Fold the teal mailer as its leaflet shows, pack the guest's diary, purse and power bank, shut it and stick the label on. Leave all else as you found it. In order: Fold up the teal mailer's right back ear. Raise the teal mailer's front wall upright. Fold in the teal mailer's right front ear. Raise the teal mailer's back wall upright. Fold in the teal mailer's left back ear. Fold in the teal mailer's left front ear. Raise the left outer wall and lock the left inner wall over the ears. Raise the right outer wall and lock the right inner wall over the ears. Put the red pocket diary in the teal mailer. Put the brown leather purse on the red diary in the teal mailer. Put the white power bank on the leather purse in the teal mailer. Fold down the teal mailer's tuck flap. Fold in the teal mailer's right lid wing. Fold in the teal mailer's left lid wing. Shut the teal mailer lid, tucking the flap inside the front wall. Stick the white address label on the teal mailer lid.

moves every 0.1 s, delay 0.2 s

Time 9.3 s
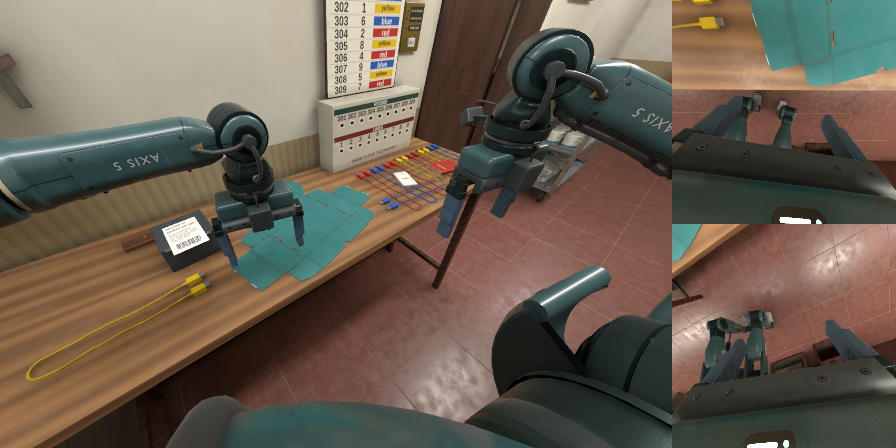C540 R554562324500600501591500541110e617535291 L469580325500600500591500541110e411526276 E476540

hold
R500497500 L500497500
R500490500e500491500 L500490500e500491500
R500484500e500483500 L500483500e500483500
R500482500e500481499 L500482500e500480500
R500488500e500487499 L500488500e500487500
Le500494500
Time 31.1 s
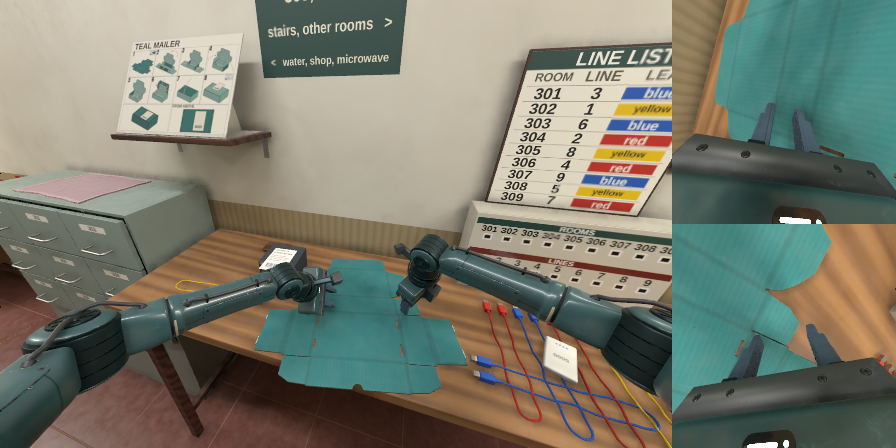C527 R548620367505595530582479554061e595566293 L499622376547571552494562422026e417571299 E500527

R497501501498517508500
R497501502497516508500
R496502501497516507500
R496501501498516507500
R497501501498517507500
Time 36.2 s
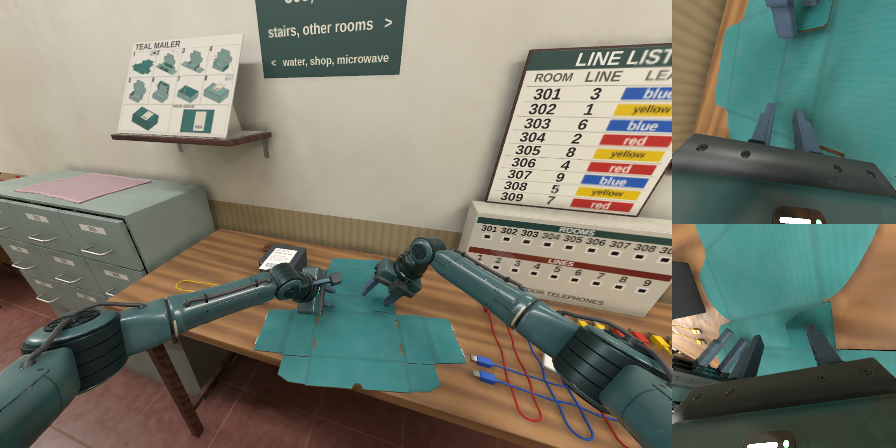C527 R524621372454586522587549491060e587574294 L499622376547571552493562422026e417571299 E500527

R530468479501501490500 L518504498
R528478470502501491500e535487483 L515504493
R524485462504502492500 L507502487500500500500
R519490457506502492500 L501490481502500500500
R517493455507502493500 L499479477504500500500
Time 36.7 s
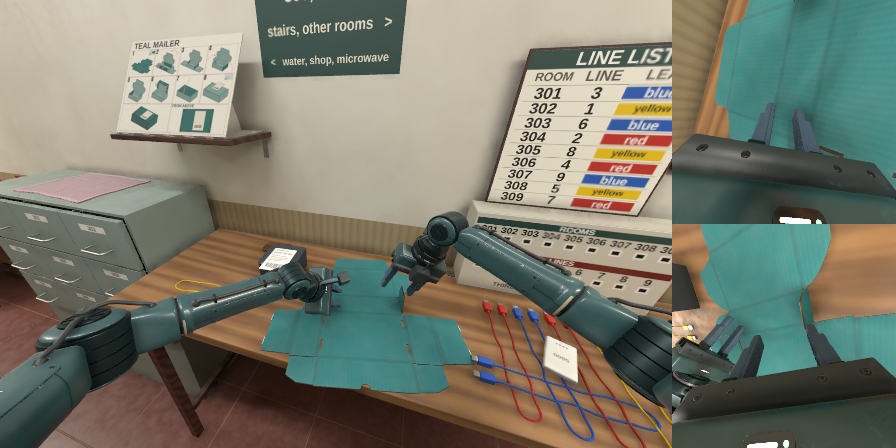C527 R538604361471592525594532491061e603566287 L504622375547571553494562422026e419571299 E500527

R516495454507502493500 L498479469509500500500
R516495457507502494500 L497490458512500500500
R510497473504501496500 L497496452513500499500
L497496452513500499500
L498497453513500499500
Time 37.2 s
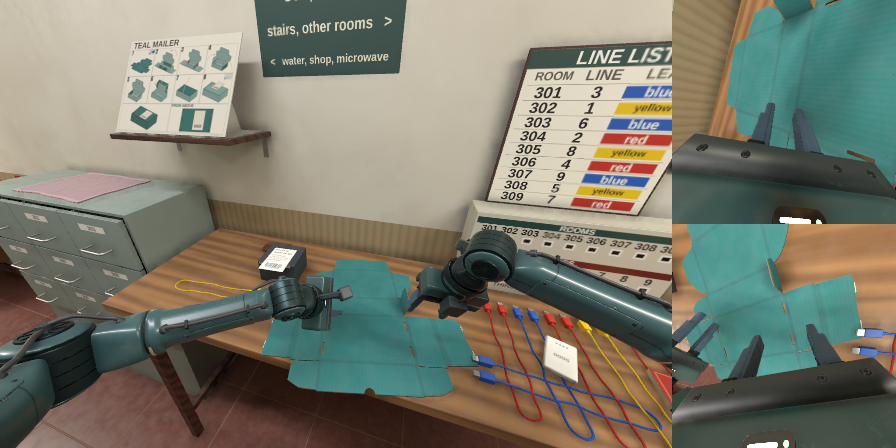C527 R548600338484591539597521490061e617564273 L503614357547562563494573432027e406576291 E500527

R499501500 L498496453514500499500
L498496452514500499500
L498496453514500499500
L498497453514500499500
L498499453515501499500e494520472
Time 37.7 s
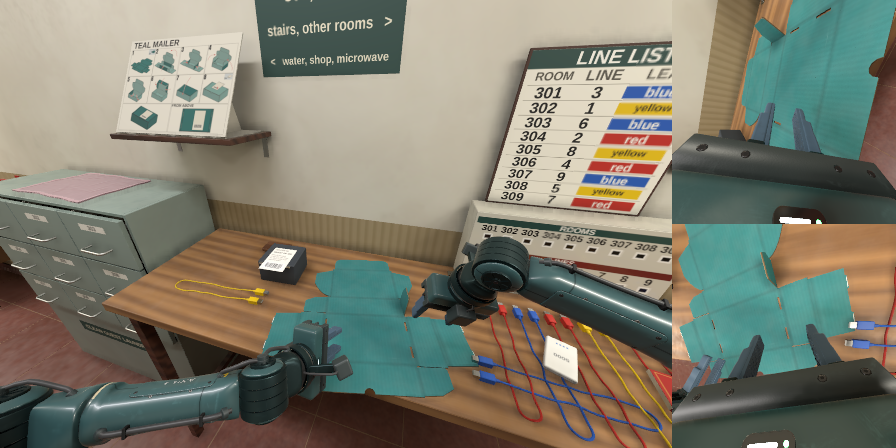C527 R548600338485591539597521490061e617564273 L501612331548544576497588452027e399589277 E500527

L497505459516500499500e495519471
L498510466516500499500
L499508480511500499500
L500502493
hold
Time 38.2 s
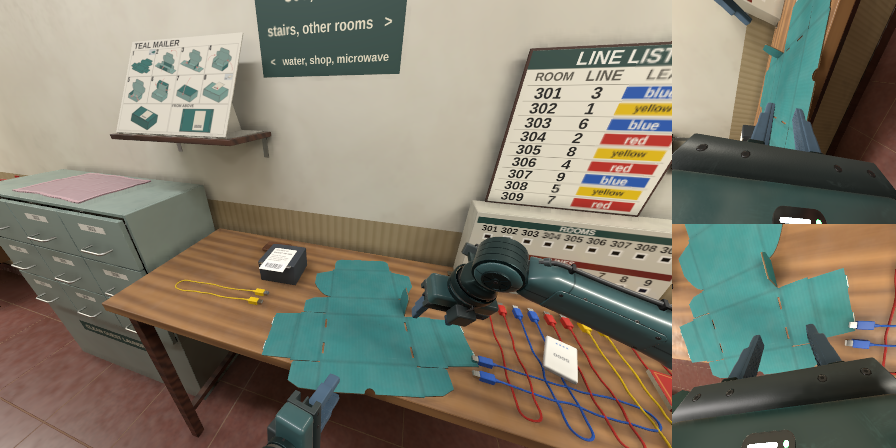C527 R548600338485591538597521490061e617564273 L500615309548521585498597477027e397599263 E500527

hold
hold
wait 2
R500500498501493499460 L508512504507500500500
R499499496503485498460 L516524508513500500500
R499499495503482497460 L519526510514500500500
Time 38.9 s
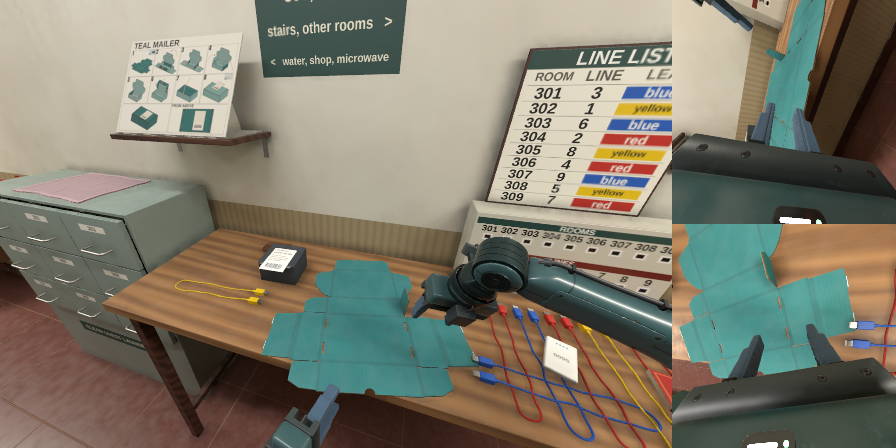C527 R548600337484591538598520494061e618564273 L501616309548516586499599483027e399601262 E500527

R499499494503483497460 L518520512512500499500
R499499494503483497460 L515512516508500499500e520507508
R498499494503482497466 L511505517503500500474e514501511
R499499495503482497500 L506501512
R499499495503483498500 L502500504498500501500
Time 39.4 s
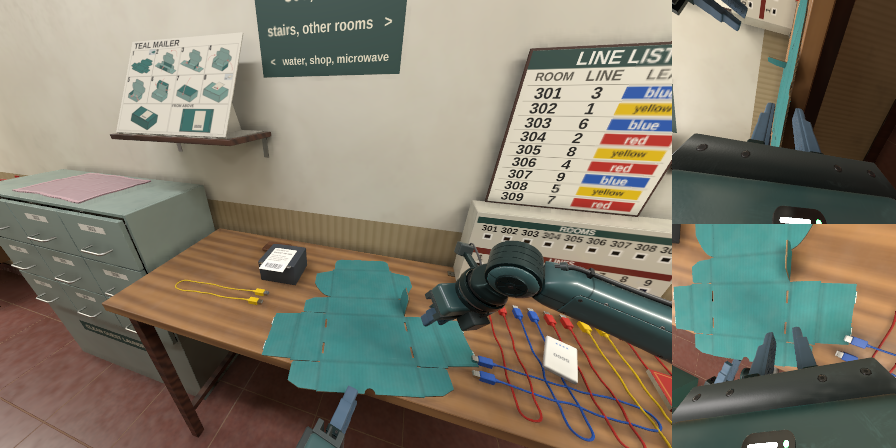C527 R547600334476590537595514528016e620563269 L510625316548499588500600501023e410607264 E500527

R499499494503483498500 L500496501491499501500
R498499494503483497500 L499493501484499501500
R498499494503483497500 L498493501481500501500
R499499494503483497500 L498493502480500501500
R499499494503483497500 L497493502480500502500e496487516
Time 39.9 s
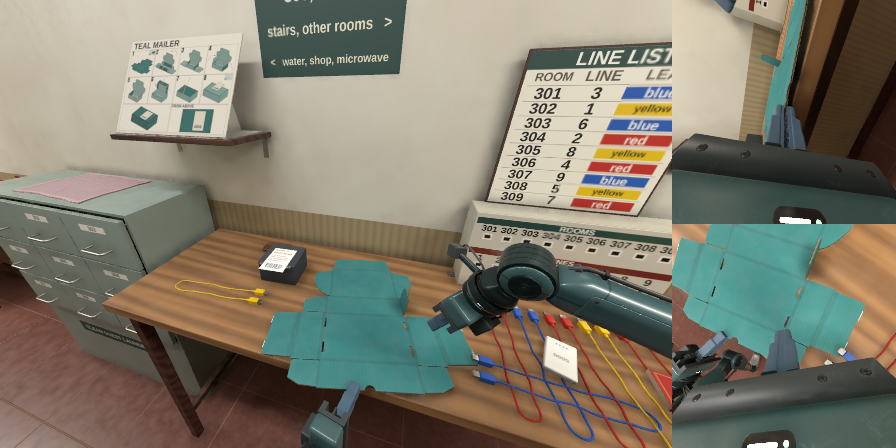C527 R546599331469589534581507558000e622561266 L510623318548517586499598481003e408605266 E500527

R499499494503482497500 L495493503480499502500e496485519
R499499494503482497500 L494494504479499502500
R499499494503483497500 L495495504479499502500
R499499494503483497500 L495495504479499502500
R499499494503483497500e502494499 L495496505479499502500
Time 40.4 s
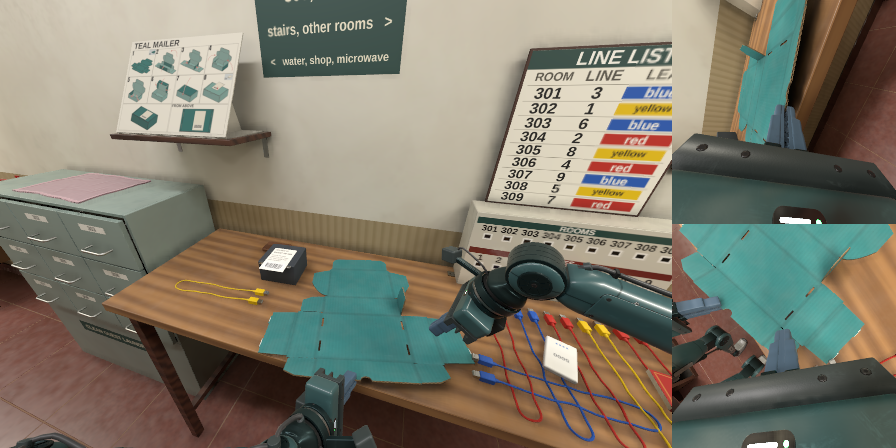C527 R546599328463589528559499581000e624560264 L508618320547547575497586448003e406597275 E500527

R500499494503482498500e502495498 L494496506479499502500
R500499494503482498500 L494497506479499502500
R499499494503483497500 L495497506479499503500
R499499494503483497500 L495497506479499503500
R499499494503483497500 L495497507479499502500
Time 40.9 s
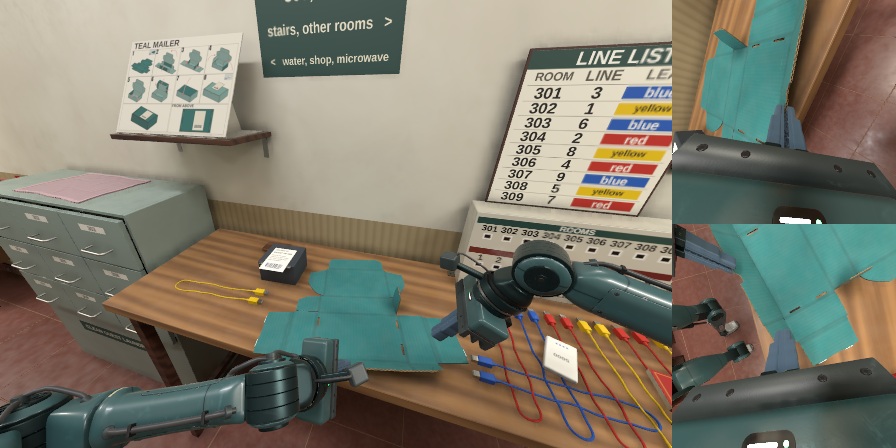C527 R545598324460589521529491595000e624559264 L505615323546571553495562421003e406588283 E500527

R500500495503484497500 L495498507479500502500
R500500497502490498500 L495498507479500502500
L495499507479499502500
L496500507479499502500
L496501508479499502500
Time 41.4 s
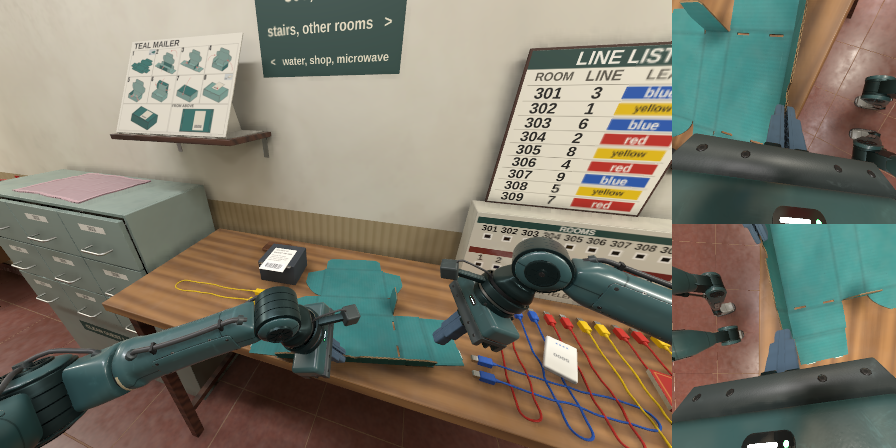C527 R545598322459590515507486599000e624559264 L503613327544587523493529404003e408580290 E500527

L497501508480499502500
L497502507481499502500
L498502504488499501500
L499503501495499501500
hold
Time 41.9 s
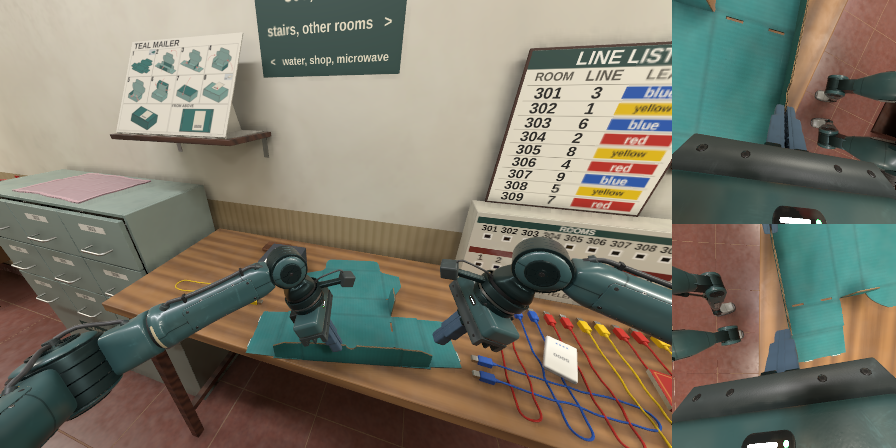C527 R545598322459590515507486599000e624559264 L502612331542590494493497400003e415577295 E500527

hold
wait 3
R494521501497499504500 L500506499
R488542502495499508500 L500509499
R490547504496500507500
R495540509498500504500
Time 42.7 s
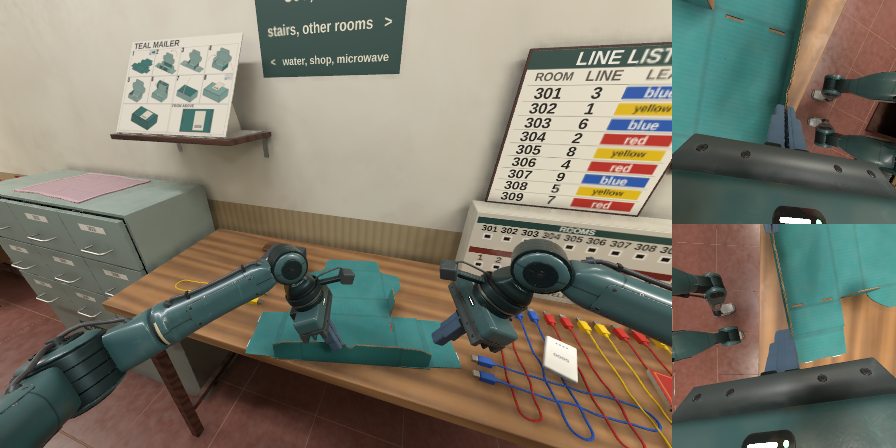C527 R544604323455589512507489599000e623563264 L502613331542590494493497400002e415577295 E500527

R498526519
R498510529
R491502532e483504524
R482501529
R473500519
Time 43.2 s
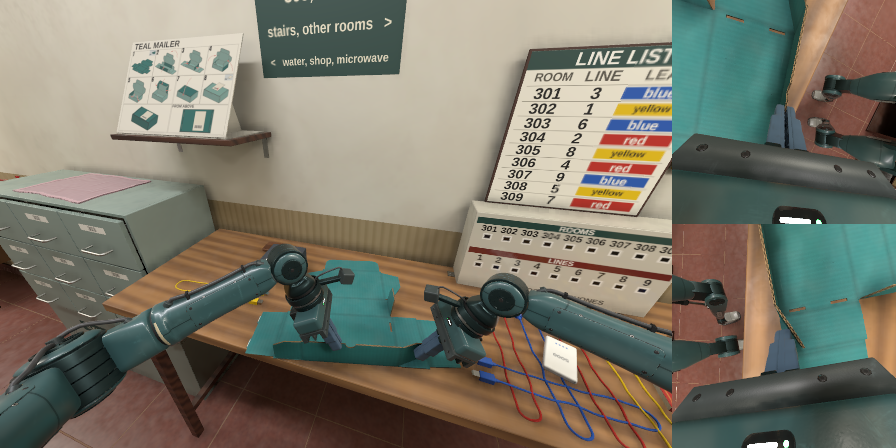C527 R540618332450586510507493600000e617569271 L502613332542590494493497400002e415577295 E500527

R468500509
R468500496
R473500488
R484500490
R497498498
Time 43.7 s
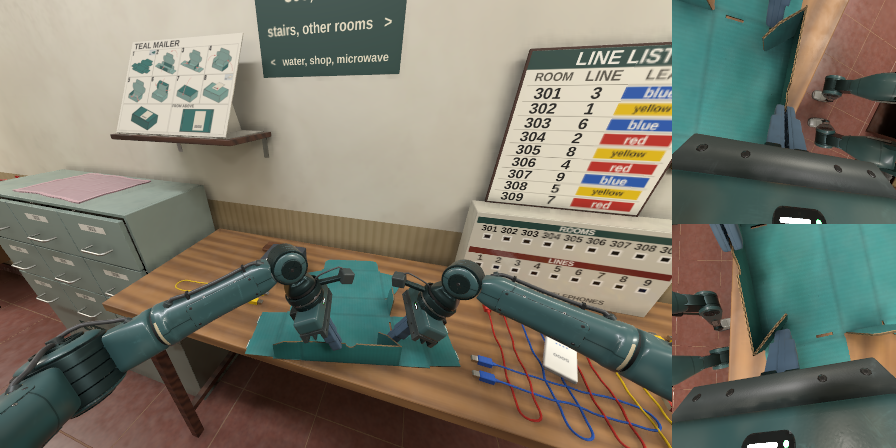C527 R526618337451586510507493599000e608572280 L502612332542590494493497400002e415577295 E500527

R512485507
R524471515499501499500
R528471522499501495500
R526480526499501489540
R522494531499501485540
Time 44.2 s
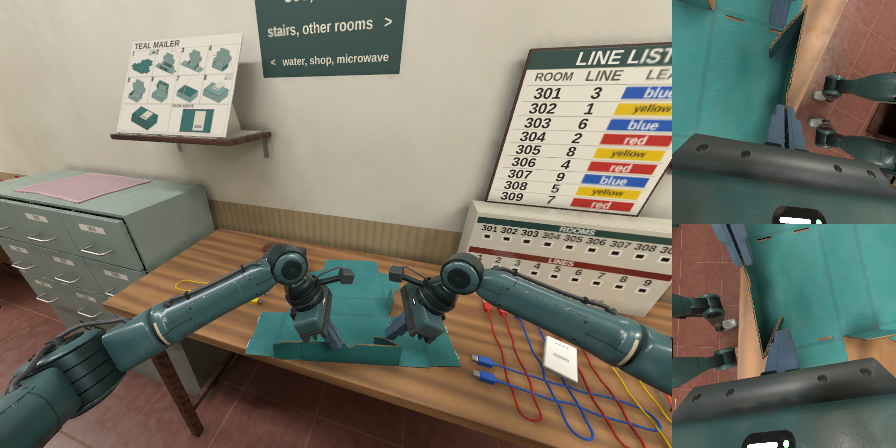C527 R530610339452587510508493599000e610567281 L502612332542590494493497400002e415577295 E500527

R518505534499501482540e476487525
R514514535498501481540e470489526
R512520537499502481540e464492527
R508528538499502481540e457496526
R505531535499501482540
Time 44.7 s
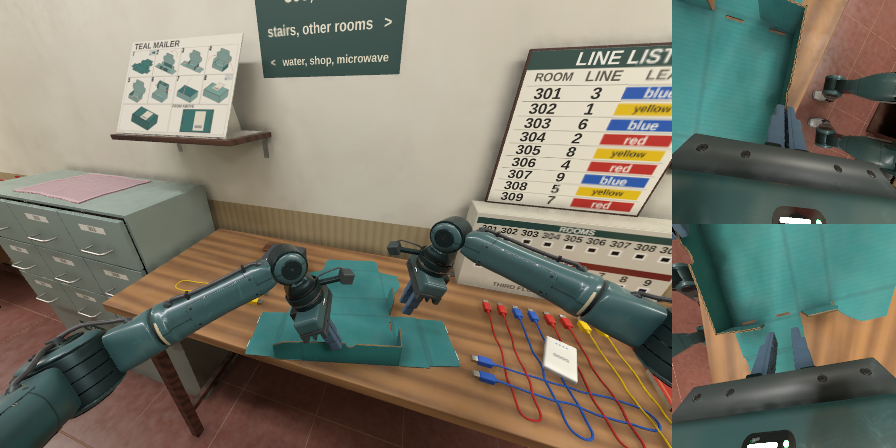C527 R540611356480598508507494600030e596561294 L502613332542590494493497400002e415577295 E500527

R502521522500500489540
R501508508501500496533
hold
hold
hold
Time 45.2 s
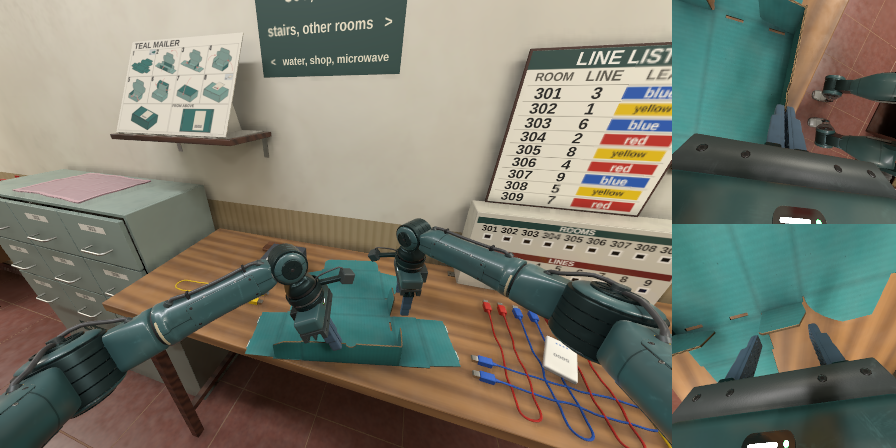C527 R542620368500600507507493600075e583561300 L502613332542590494493497400002e415577295 E500527

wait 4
R500501501
hold
R499501501
hold
hold
R488505501
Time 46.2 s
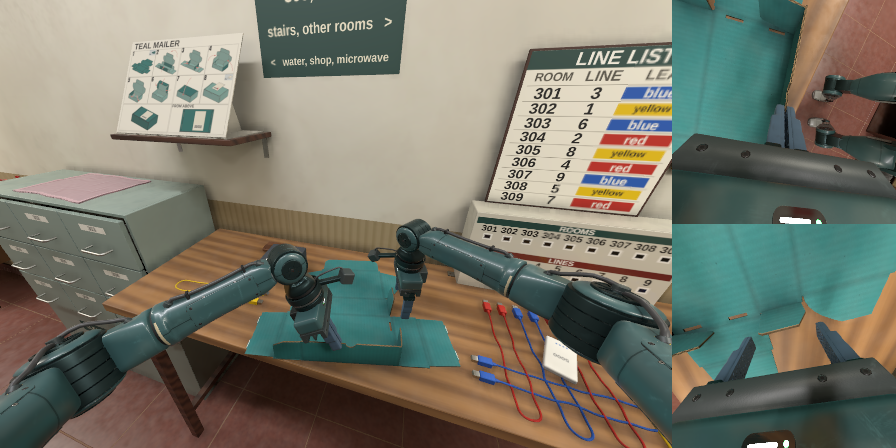C527 R541621368500600507507493599086e582561300 L502613332542590494493497400002e415577295 E500527

R478509500
R484507492500502500500
R498502484500504500500
R504495483500503500500
R501490483499502500500
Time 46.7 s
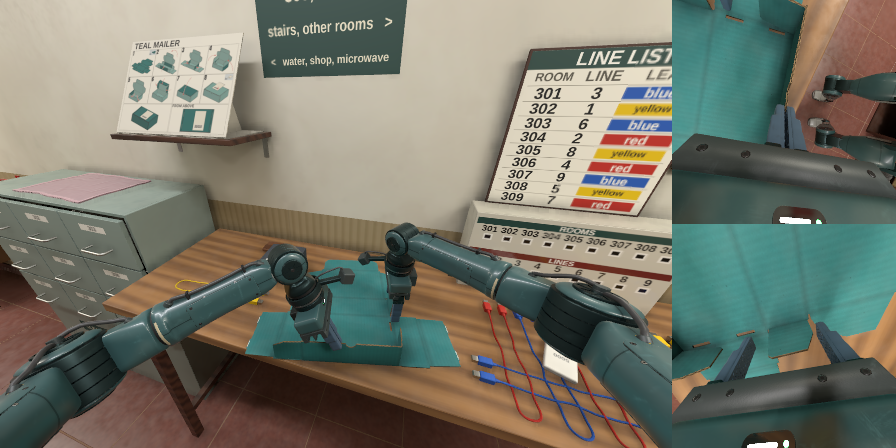C527 R536623365501600507509493599086e582563300 L502613332542590494493497400002e416577295 E500527

R498487483 L500509500
R497486482498500501500
R497489481496500501500
R496491479495500500500
R496495476494499500500
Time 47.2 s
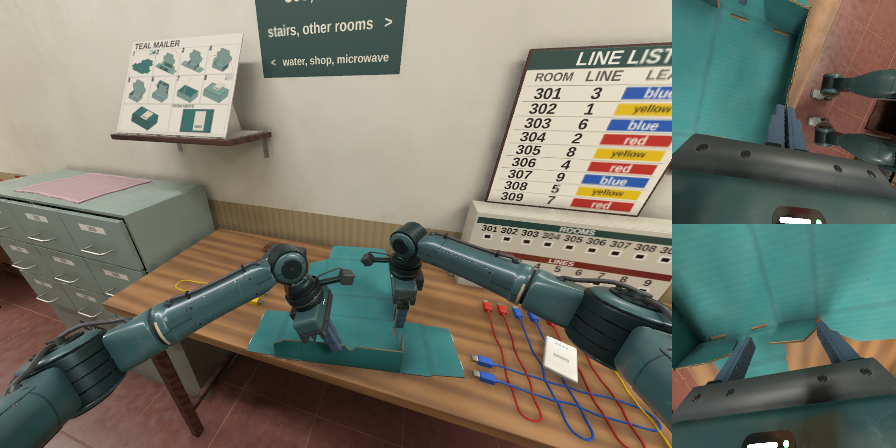C527 R536616357501600508513492599087e588561298 L502613331542590492491496401003e415577295 E500527

R496498474493499501500
R496504474e508500496
R496509476495499500489
R497512482496498500500
R497514490496498500500
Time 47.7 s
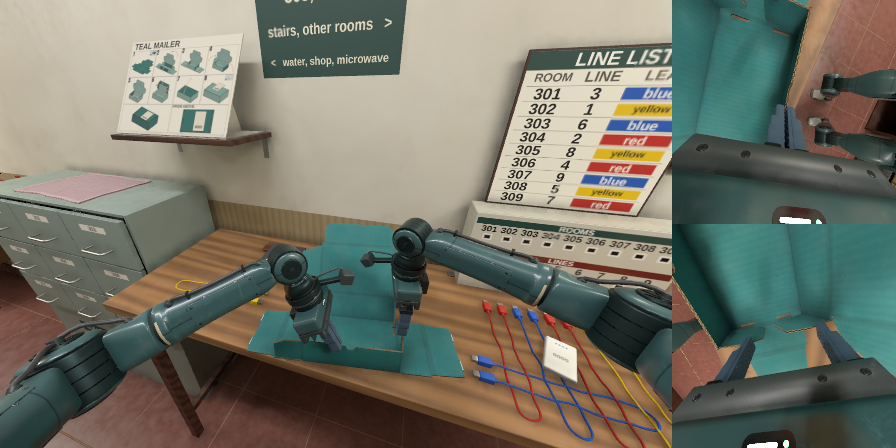C527 R535612347500600504513496599085e593560296 L502613331542590493491496400003e416577295 E500527

R498512495
hold
R499512496
hold
hold
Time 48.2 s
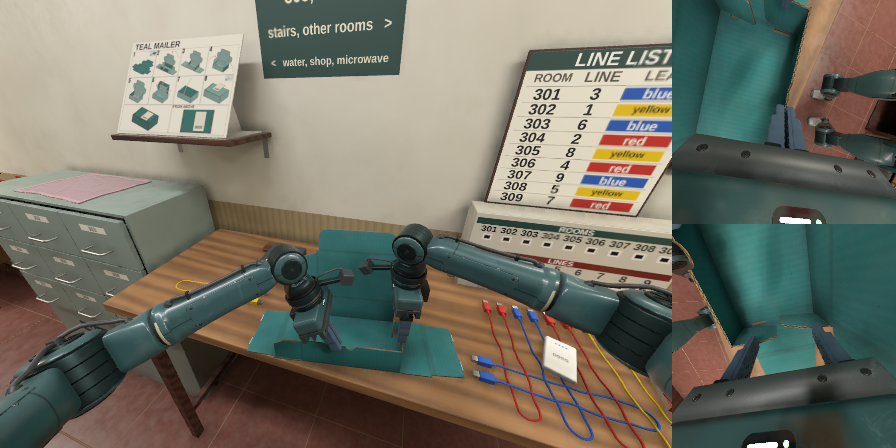C527 R534612344500600503512497599075e594561296 L502613331542590493491496400003e416577296 E500527

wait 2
R499512498 L500509502500497501513
R499513499 L498506502
L489491505501496501500e490492500
R500513499497499500500 L481470507502496500500
L473474510506492499500
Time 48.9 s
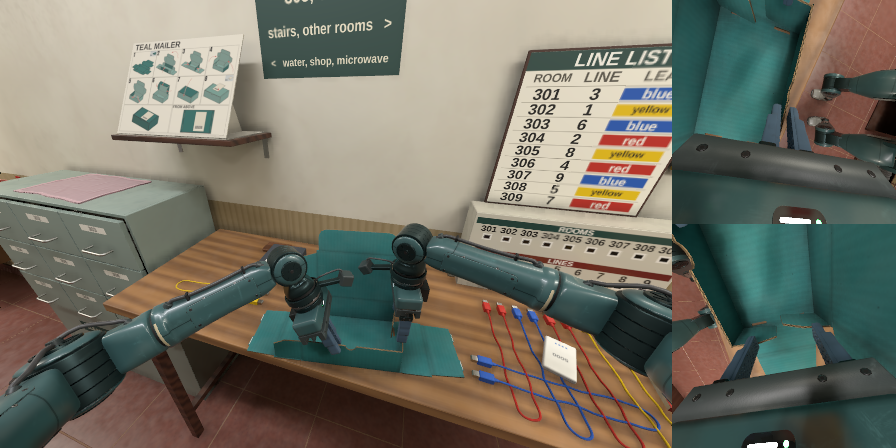C527 R534612344500600503511497599075e593561296 L501613331542591493493496400016e414576295 E500527

L469489513510488498500
L467497515512486498500
L468498515512486498500
L468498515512486498500
L468499516512487498500
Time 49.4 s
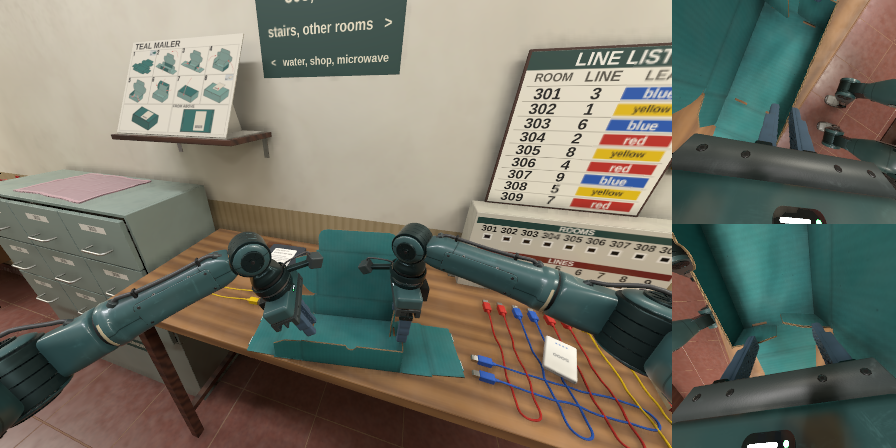C527 R534612344500600502511498599075e593561296 L485604337544589516512512401016e398573287 E500527

L471502520512487498500
L475507524512486498485
L479514528512486498500
L482518532512486498500
L484521536512486497500
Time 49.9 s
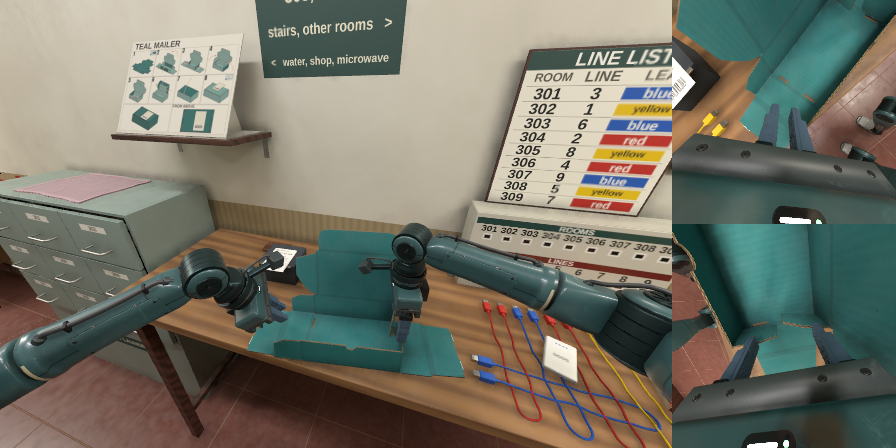C527 R534612344500600502511498599075e593561296 L469604348539579547538532413007e388575277 E500527

L487522538511487497500
L497522542505489495500
L508521544500492491500
L520516531496494488500
L527510512493494486500
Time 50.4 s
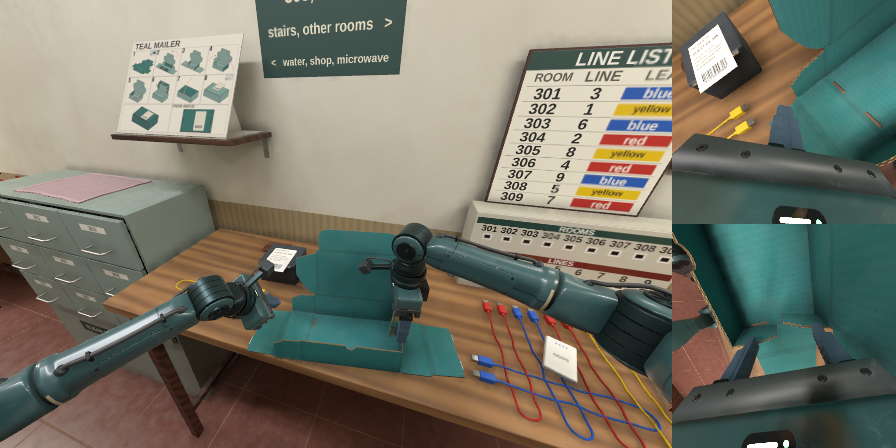C527 R534612344500600502511498599075e593561296 L464615368532568566559541430000e395584279 E500527

L525504495491494486500
L518502483489494488500
L516501473487493490500
L512501469485492493500e497501496
L513500471486490495500
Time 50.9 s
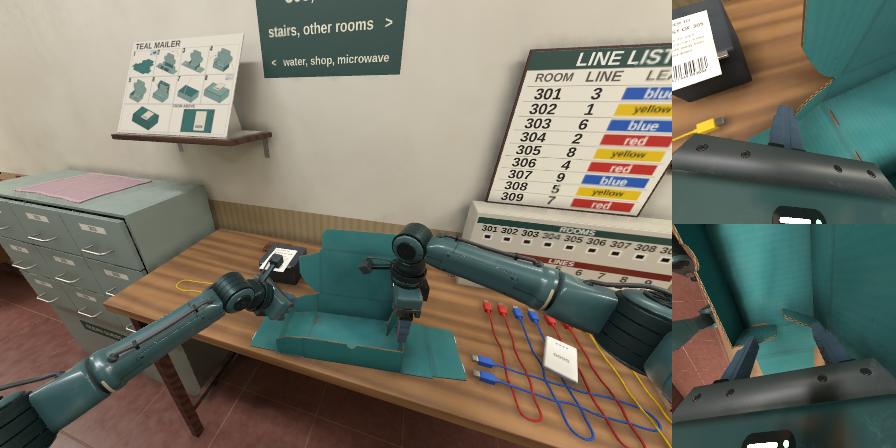C527 R534612344500600502511498599075e593561296 L474618368540569560574515434000e401588280 E500527

L517500475487488496500
L525501481489487495500
L531501488492486496500
L533501497494486496500
L532501507496488496500
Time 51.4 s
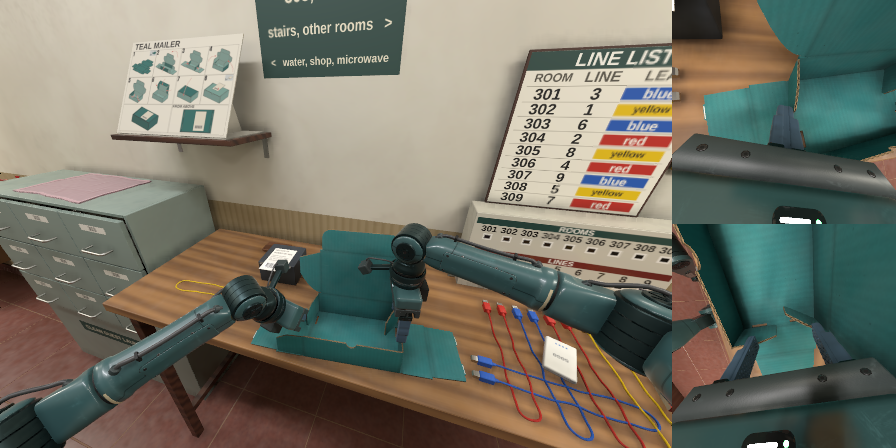C527 R533613344500600502511498599075e593561296 L483618355536578551587492451000e407592281 E500527

L527501515497490496500
L522500518497491497500
L512500513498494498500
L502498504
L487491492497499499500
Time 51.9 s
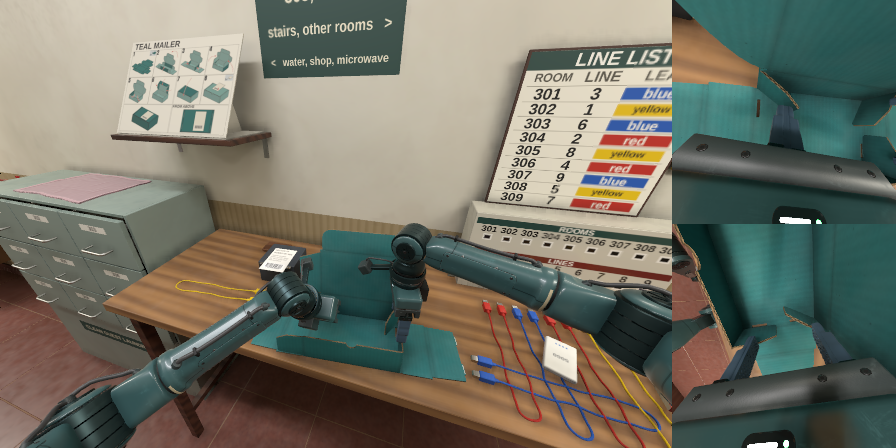C527 R533613344500600502511498599075e593561296 L498618359531580552594484470000e423593287 E500527

L475481484493498498500
L472472485490497498500
L473469488489496498500
L474477479488496499500
L474490467488497500500
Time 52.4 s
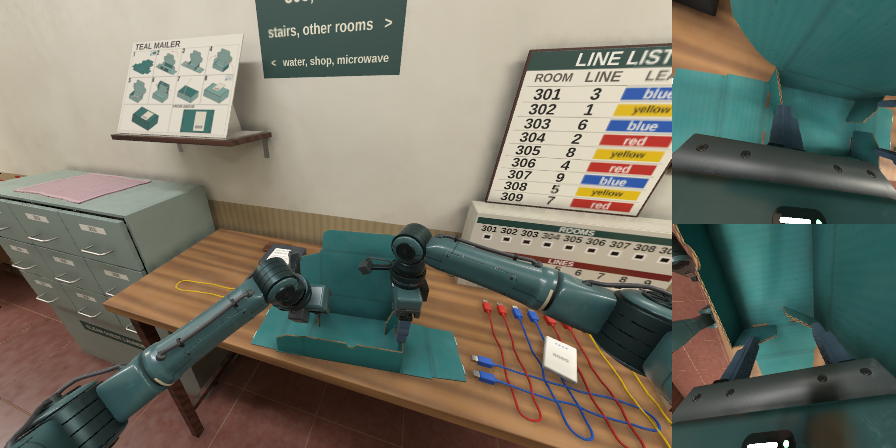C527 R533613344500600502511498599075e593561296 L488608354531584545595478476000e415590287 E500527

L475498460488497501500e476499487
L477500460489497501500
L486500475493498501500
L495502491
hold
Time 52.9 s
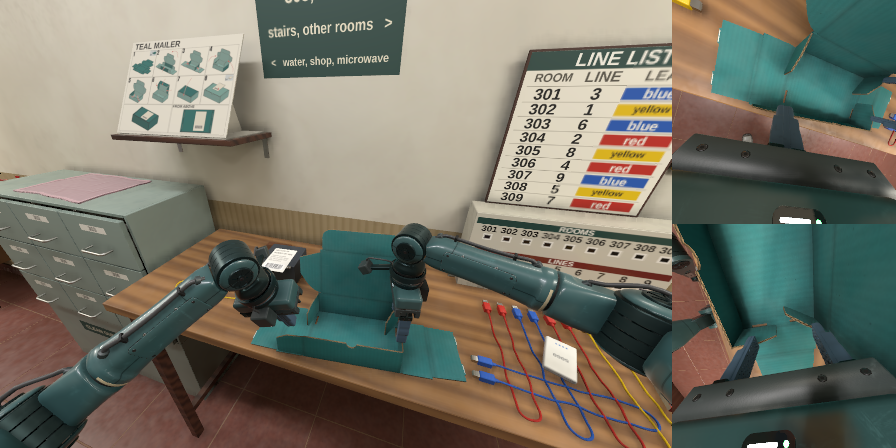C527 R533613344500600502511498599075e593561296 L475603336529591530596474487000e404589282 E500527

hold
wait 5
L501501502
L501501503
hold
hold
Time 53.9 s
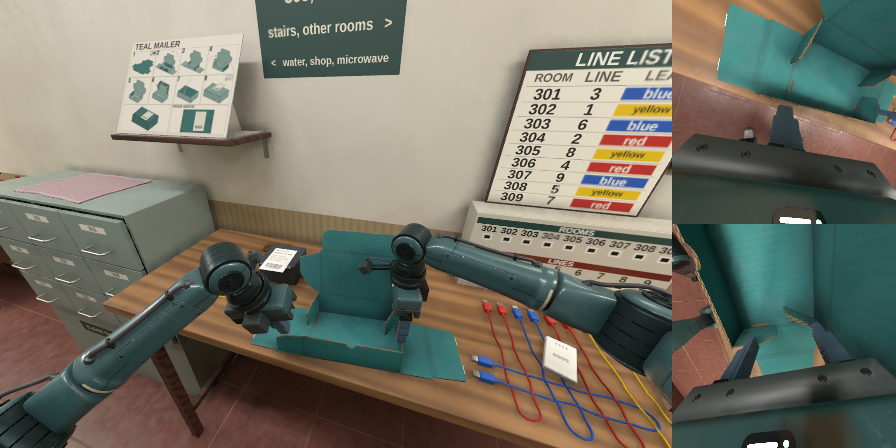C527 R533613344500600502511498599075e593561296 L475604335528592529596474488000e404589282 E500527

hold
L497519497497503500500
L495535496494506501500
L496535504
L501524515498502500500
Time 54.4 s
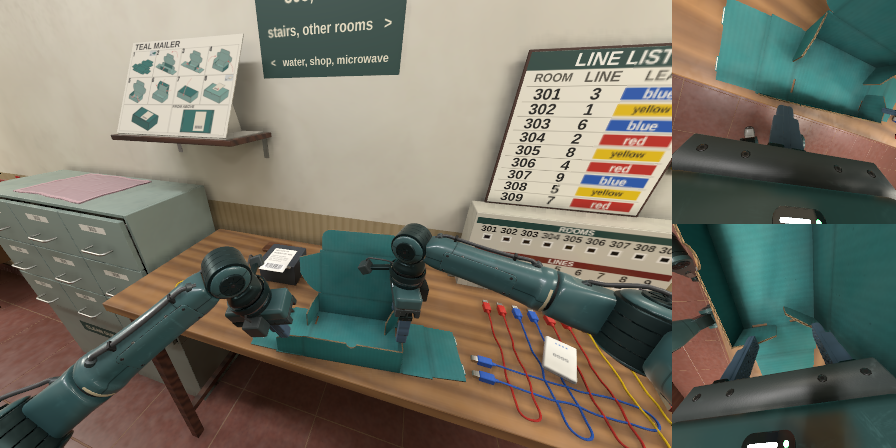C527 R533613344500600502511498599075e593561296 L473611335529593524595475484000e403591279 E500527

L508513523
L515504528
L522501524
L528500515
L531500503
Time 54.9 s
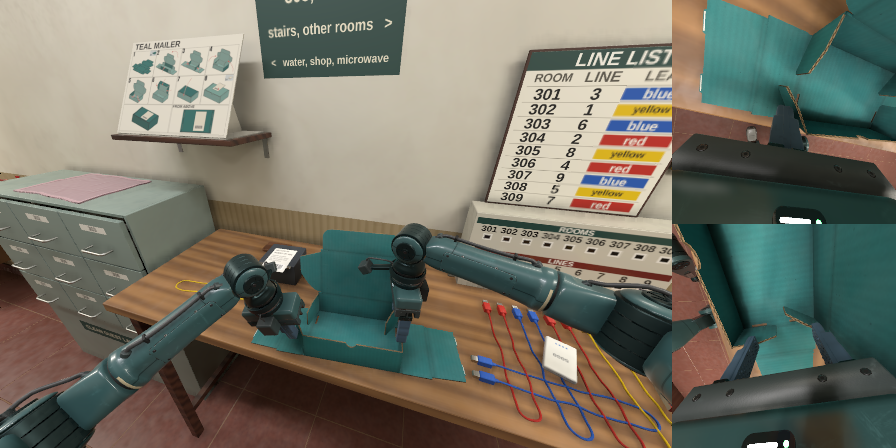C527 R533613344500600502511498599075e593561296 L479618345529593521595474483000e411591284 E500527

L531501493
L525501485
L518501481
L510501487
L502499498500500500500
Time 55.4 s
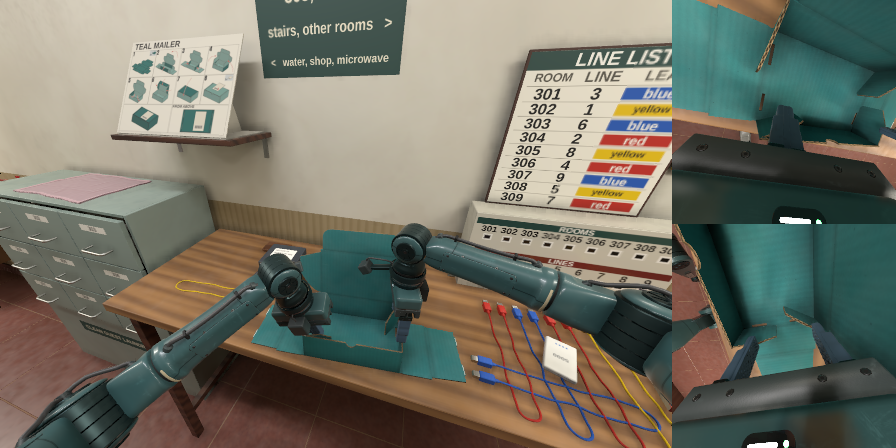C527 R533613344500600502511498599075e593561296 L493617340529593522595474483000e420593287 E500527

L490489511
L478476523
L468473525497500503500
L462480521494502507500
L456494520492503511500
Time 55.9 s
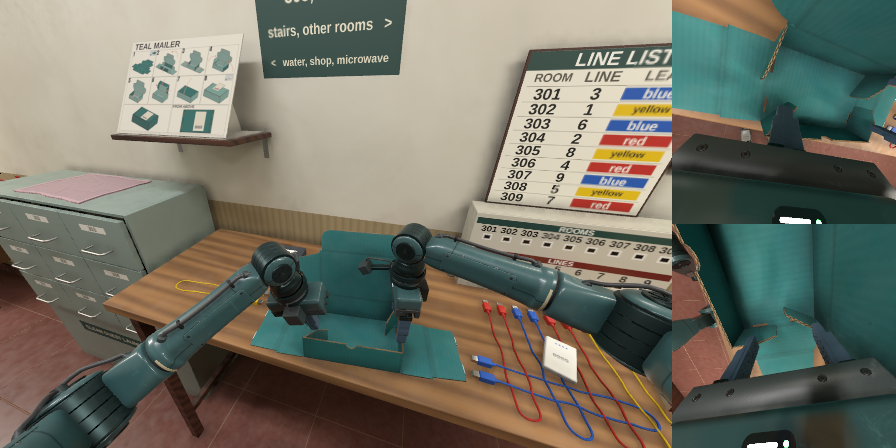C527 R533613344500600502510498599075e593561296 L486609346528594520596476483000e418588290 E500527

L453508520490503514500
L452515521489504515500
L452517520490504514500
L457525516492503511500
L463534513495502508500
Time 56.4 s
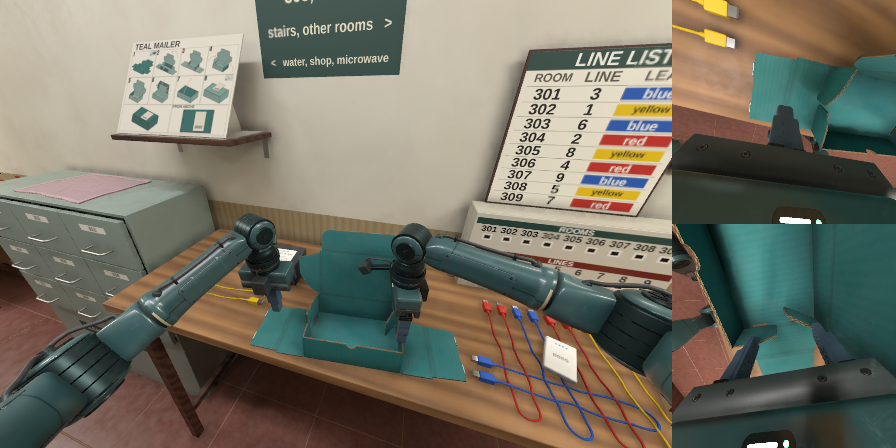C527 R533613344500600502510498599075e593561296 L461612357505600502598496479000e416577296 E500527

L475536508
L485532504
L493520502
hold
hold
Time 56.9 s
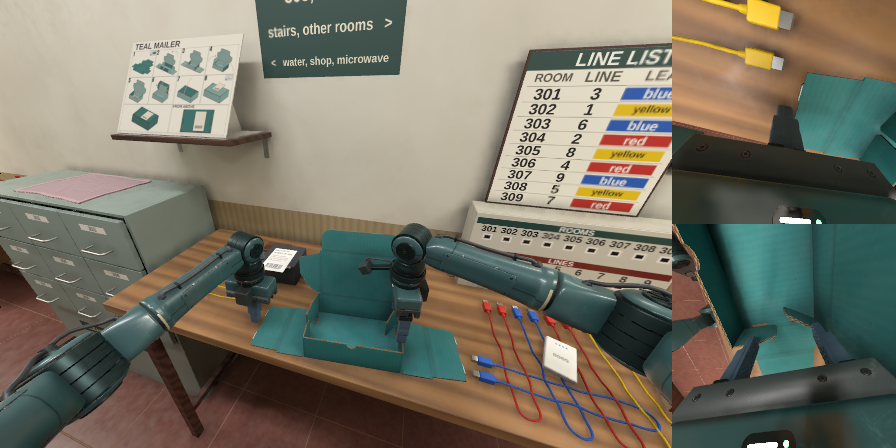C527 R533613344500600502510498599075e593561296 L448628360498600498597502477000e416579295 E500527

hold
hold
hold
hold
L500503501
L500505501
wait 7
L506504499
L511503497
L511500496500500494500
L506497498502499487500e486504493
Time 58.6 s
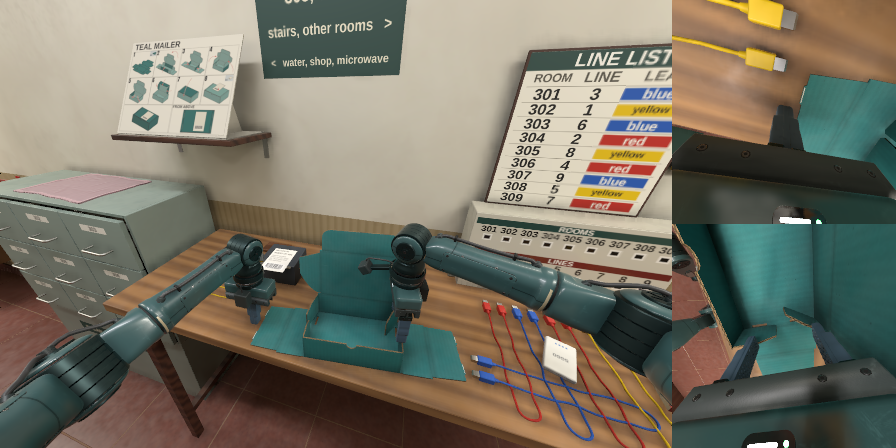C527 R534613344500600502510498599075e593561296 L449628360498600498597502478000e416579295 E500527

L503493500504497484500
L504490500507496484500
L506489500509495485500
L507488500509495485500
L509487500508496484500
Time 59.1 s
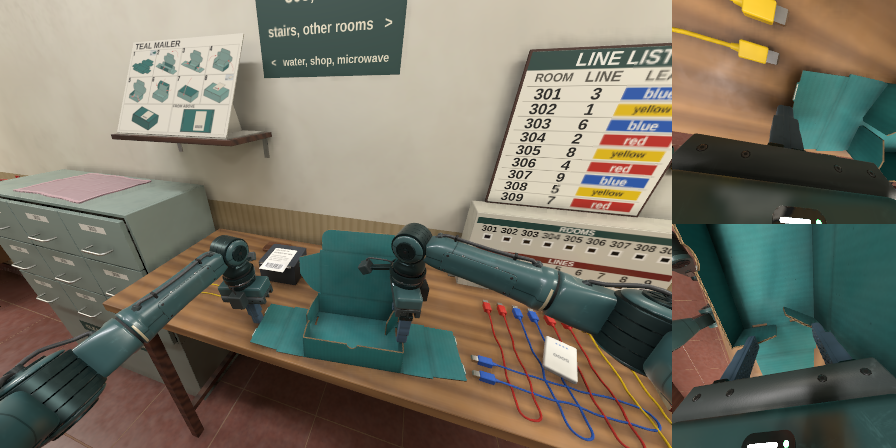C527 R534612344500600502510498599075e593561296 L451624359521598507596481482000e406583287 E500527

L512485499506497482510
L514483499503498481500
L515483499499499481525
L517483498496501481500
L521484498495502482540
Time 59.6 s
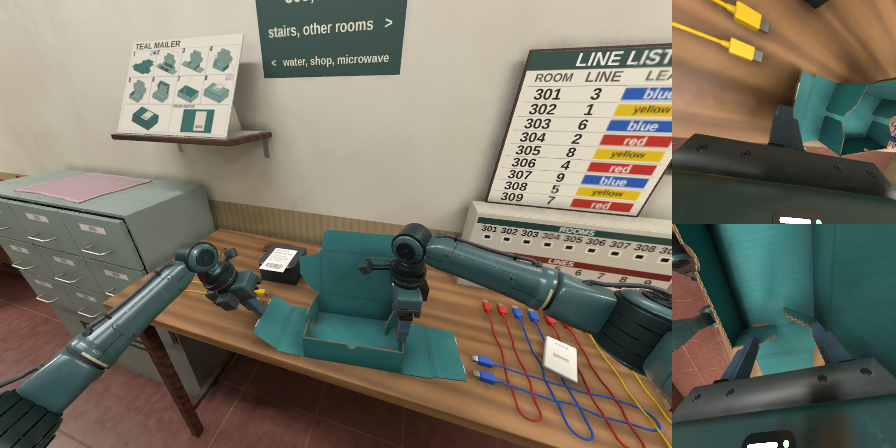C527 R534612344500600502510498599075e593561296 L455615359549585520587454485000e401588280 E500527

L524488498494503483540
L528492498493503483540
L531499497494503485540
L534504497495502488540
L532509497497501494540
